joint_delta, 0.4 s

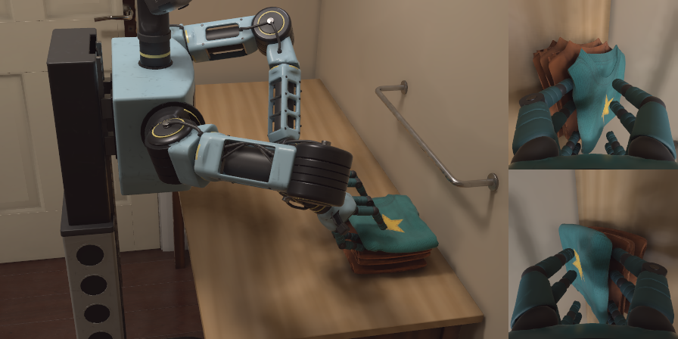R joints 107 44 -136 132 -162 69 116, 487 -165 880, 77 0 -63, -63 0 -77, 51, tips 19 -33 131, 19 33 131, -19 33 131, -19 -34 131. L joints 107 -6 -127 105 -133 73 129, 487 -53 879, 78 -1 -63, 63 0 78, 51, tips 19 34 131, 19 -33 131, -19 -33 131, -19 34 131. Torso joints 664. Base. Camera -4 -1259 1732, 18 84 -52, 98 -19 3

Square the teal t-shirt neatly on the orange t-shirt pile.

R474534528537501529471499t500500500i500499500m500500500r500500500 L505498513529514519511501t500500500i500499500m500500499r500500500 B500500500
